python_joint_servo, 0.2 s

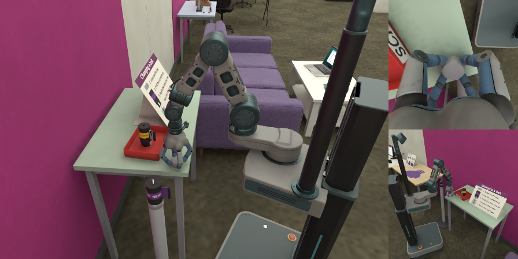R joints -11 -12 20 137 0 24 -114, 473 134 22, 0 0 -100, -73 69 0, 47, tips 0 -33 155, 33 0 156, 0 34 156, -34 0 156. Torso joints 585. Base. Camera -46 927 833, 39 -73 -56, -88 -48 0
arm.servo_j([-0.184, -0.212, 0.346, 2.383, 0.002, 0.413, -1.988])
arm.gripper.move(0.047)
arm.move_thumb(0.000, -0.033, 0.155)
arm.move_index(0.033, 0.000, 0.156)
arm.move_middle(0.000, 0.034, 0.156)
arm.move_ring(-0.034, 0.000, 0.156)
torso.move(0.585)
base.move(0.000, 0.000, 0.000)

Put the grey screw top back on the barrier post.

arm.servo_j([-0.177, -0.223, 0.223, 2.395, 0.001, 0.511, -2.001])
arm.gripper.move(0.033)
arm.move_thumb(0.000, -0.007, 0.142)
arm.move_index(-0.008, 0.000, 0.131)
arm.move_middle(0.000, -0.007, 0.131)
arm.move_ring(0.008, 0.000, 0.131)
